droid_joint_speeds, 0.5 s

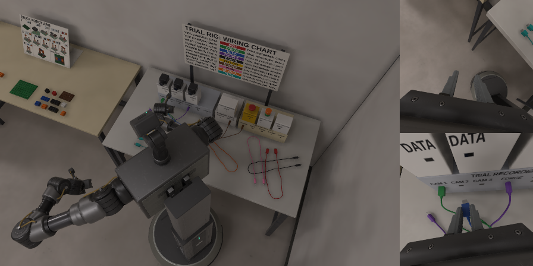R joints 22 8 -30 75 69 -72 8, 582 -340 99, 37 -44 -82, -76 -65 0, 17. L joints 47 69 -71 131 -60 -36 112, 393 340 210, 34 -16 -93, -42 -91 0, 36. Torso joints 925. Base. Camera -463 193 1874, 38 -29 -88, -62 -79 -1

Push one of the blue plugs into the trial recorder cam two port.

[0.24, -0.16, 0.42, -0.57, -0.43, 0.17, 0.36, 1.00, 0.00, 0.00, 0.00, 0.00, 0.00, 0.00, 0.00, 0.67, 0.000, 0.000, 0.000, 0.000]
